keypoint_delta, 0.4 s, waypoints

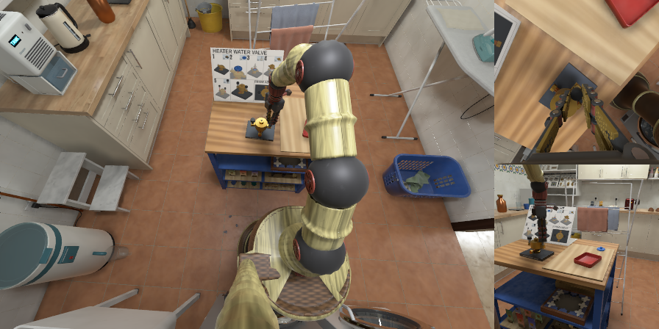R 132 835 636, -1 100 0, 55 0 -83, 25. Camera 956, 0 91 40, 100 0 0

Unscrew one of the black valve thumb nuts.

R501500499472500474530499526
